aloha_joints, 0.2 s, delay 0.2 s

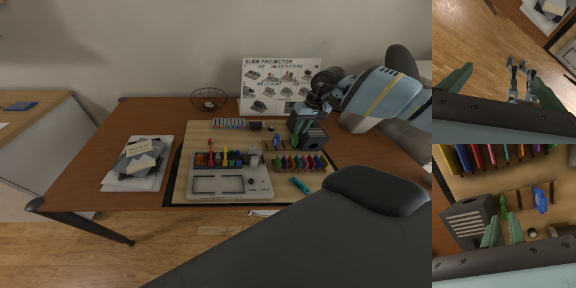R joints 110 80 -88 93 -92 88 36, 449 -541 115, -1 -1 -100, 40 91 -1, 18. L joints 150 57 -86 107 -60 115 -123, 397 303 401, 0 0 -100, 0 -100 0, 110. Torso joints 418. Base. Head -24 47. Camera 180 -33 519, 62 -28 -73, -41 -91 0
[2.620, 1.003, -1.492, 1.863, -1.051, 2.014, -2.147, 1.00, 1.922, 1.405, -1.527, 1.624, -1.600, 1.532, 0.635, 0.16, 0.418, 0.000, 0.000, 0.000, -0.423, 0.824]

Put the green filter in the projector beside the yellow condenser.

[2.618, 1.004, -1.494, 1.864, -1.053, 2.013, -2.147, 1.00, 1.963, 1.403, -1.589, 1.623, -1.598, 1.511, 0.636, 0.16, 0.418, 0.000, 0.000, 0.000, -0.423, 0.824]
